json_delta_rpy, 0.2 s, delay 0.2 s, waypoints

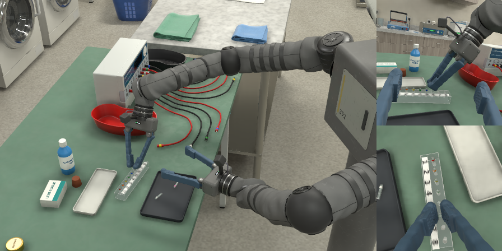R 702 -248 54, 30 40 -86, 80 -60 0, 5. L 584 -123 139, 67 -74 0, -74 -67 0, 110. Camera 819 1003 1130, -19 -78 -60, -97 24 -2

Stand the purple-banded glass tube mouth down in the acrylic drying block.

{"right": {"position": {"x": 0.1, "y": -0.1, "z": -6.3}, "rotation": {"roll": -0.1, "pitch": -0.1, "yaw": -0.5}, "grip": 0.06}, "left": {"position": {"x": 0.1, "y": -0.5, "z": -0.3}, "rotation": {"roll": -0.4, "pitch": 0.0, "yaw": -0.2}}}
